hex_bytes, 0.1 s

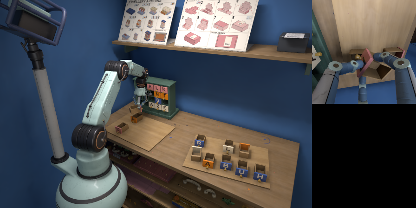R -165 718 1345, -15 99 -6, -91 -16 -39, 36, tips 0 -10 142, 31 13 145, -31 13 146. Base. Camera 871, -3 47 88, 100 6 0

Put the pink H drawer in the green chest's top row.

7D98327A27FF797A4ADA2800800800800800800800800800800800800
